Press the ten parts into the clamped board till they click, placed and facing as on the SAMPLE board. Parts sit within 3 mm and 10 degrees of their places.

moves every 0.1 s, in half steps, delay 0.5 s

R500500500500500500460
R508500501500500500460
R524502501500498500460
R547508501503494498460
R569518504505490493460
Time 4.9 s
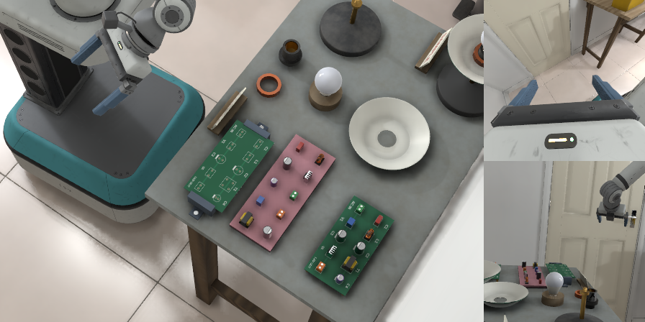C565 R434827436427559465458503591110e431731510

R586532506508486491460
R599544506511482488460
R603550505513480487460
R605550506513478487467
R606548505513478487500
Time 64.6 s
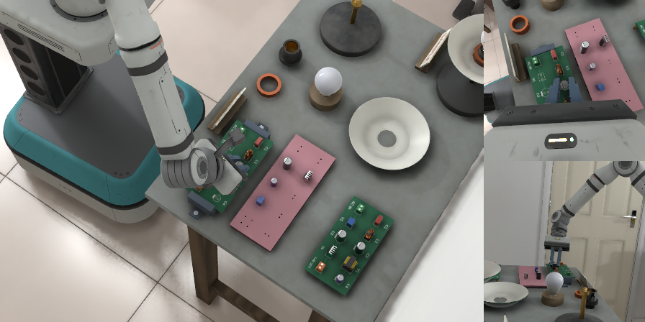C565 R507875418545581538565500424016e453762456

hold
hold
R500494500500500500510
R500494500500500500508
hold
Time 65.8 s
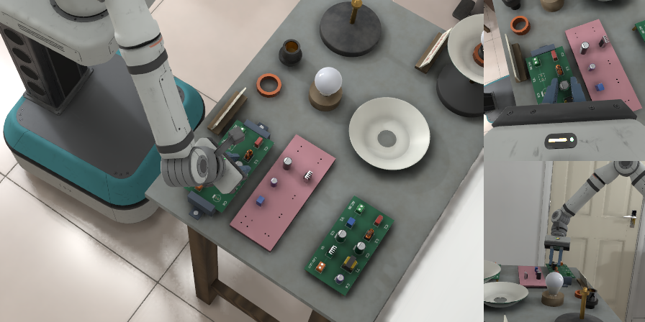C565 R507874418545581538565500424024e452762456

R522470503500528500500
R531480504500534500500
R534490504500536500500
R534494504498538501500
R535498505498538501500
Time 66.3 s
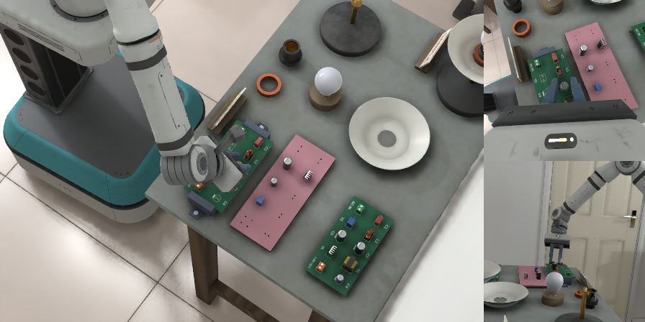C565 R507871418545581537564500423024e452760458

R535498505500538500500
R535500503500538500500
R535500503500538500500
R534502504498538501507
R534502504498538501500
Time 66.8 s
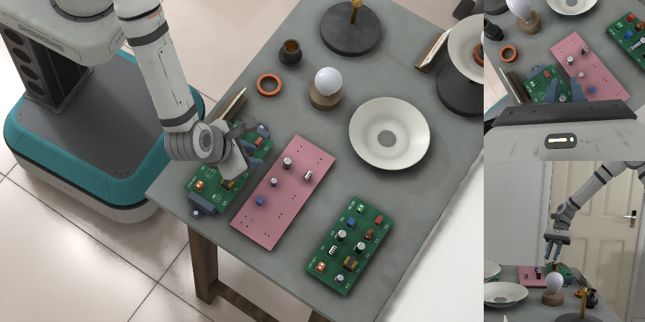C565 R515866419554581521537500407024e452753466

R532504505500538500500
R531508504500536500500
R525514503501532502500
R517520502501528502500
R511524501501520502500
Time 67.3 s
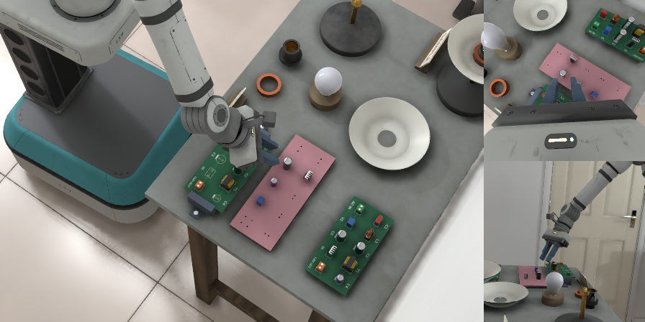C565 R525866420558582501502499400024e455750472

R506524501
R502518499501502502500
hold
R498502501
hold
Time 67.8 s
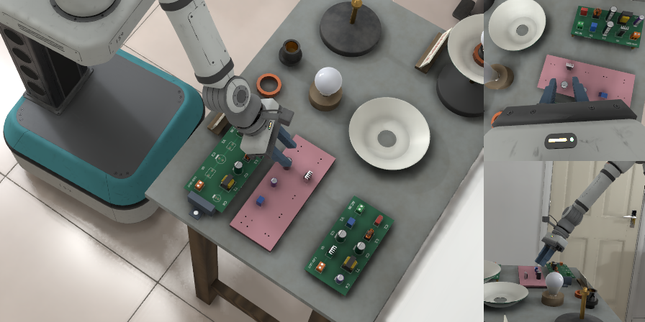C565 R532869421555582483471500404031e461750477

hold
hold
R500512500
R500524500
R499530498
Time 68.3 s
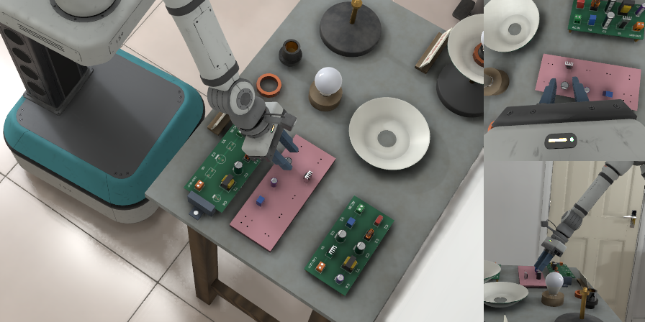C565 R533873421553583482467500406031e463752476

R499526498
R500514500497500500500
hold
R498500501500500500500
R500500500500500500469
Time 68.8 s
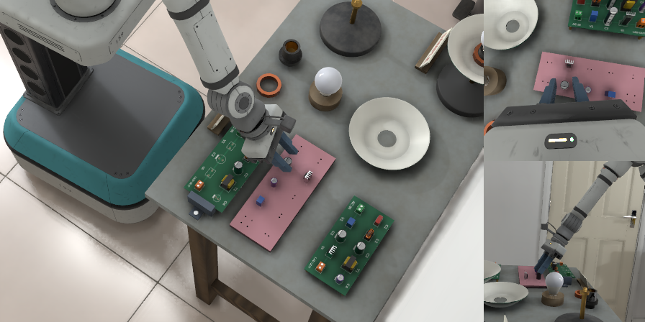C565 R533876421553583482467500406031e464753474

R500500500
hold
hold
hold
hold
